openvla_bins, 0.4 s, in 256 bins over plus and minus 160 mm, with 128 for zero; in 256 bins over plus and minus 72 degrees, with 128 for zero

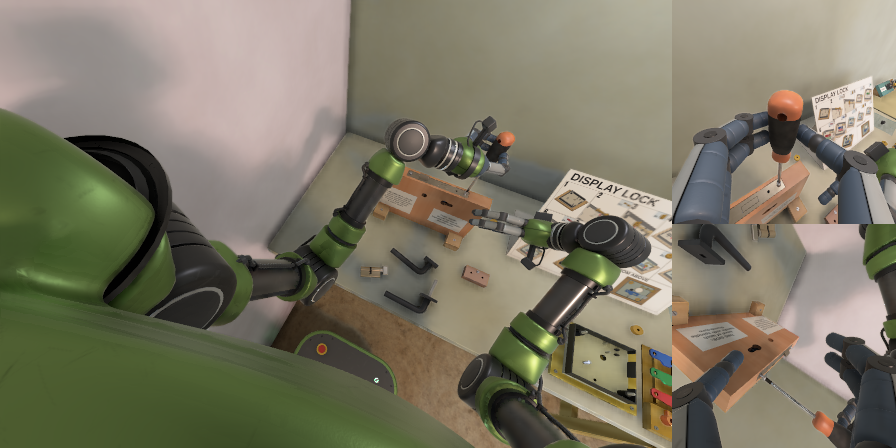R 358 -5 678, -78 -22 59, -56 -17 -81, 90, tips 0 -54 145, 12 53 147, -12 53 146. L 350 -161 604, 82 -26 50, 48 78 -39, 25, tips 0 20 143, 12 -22 146, -12 -21 147. Base. Camera 825, 0 -48 -88

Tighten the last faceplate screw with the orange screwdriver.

128 127 129 128 128 128 181 128 128 128 128 128 128 128 128 128 127 124 123 128 134 137 20 128 128 128 128 128 128 128 128 128 128 128 128
